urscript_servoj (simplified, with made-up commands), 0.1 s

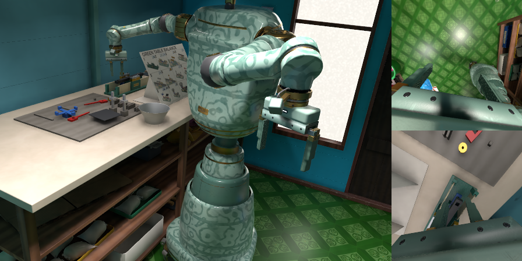R joints 101 116 -110 76 -115 90 49, 135 -733 121, -3 1 -100, 91 -42 -3, 40. L joints 88 2 71 88 46 139 39, 410 554 270, 0 0 -100, 0 -100 0, 110. Torso joints 348. Base. Camera 1013 939 603, -61 -69 -39, -77 64 7
right: servoj([1.7632, 2.0288, -1.9261, 1.3269, -2.0133, 1.5652, 0.8512])
right: rq_move(163)
left: servoj([1.5353, 0.0376, 1.2469, 1.5385, 0.8090, 2.4237, 0.6893])
left: rq_move(0)
set_torso([0.348])
set_base([0.000, 0.000, 0.0000])

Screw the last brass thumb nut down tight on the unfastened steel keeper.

right: servoj([1.7517, 2.0198, -1.9400, 1.3921, -2.0154, 1.5393, 0.5968])
left: servoj([1.5307, 0.0377, 1.2471, 1.5383, 0.8130, 2.4235, 0.6906])
set_torso([0.350])
set_base([0.000, 0.000, -0.0001])
